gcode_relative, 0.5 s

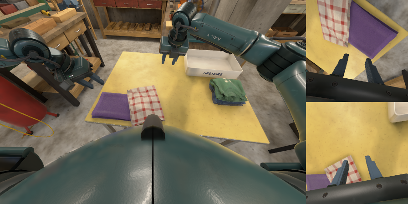R 576 -78 1016, 33 9 -94, -1 -99 -10, 43. L 427 247 1006, 31 -26 -91, -16 94 -31, 43. Base. Head 0 54. Camera 102 1 1324, 58 0 -81, 0 -100 0

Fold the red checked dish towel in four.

M100 (base) 13.4 33.5 -2.0
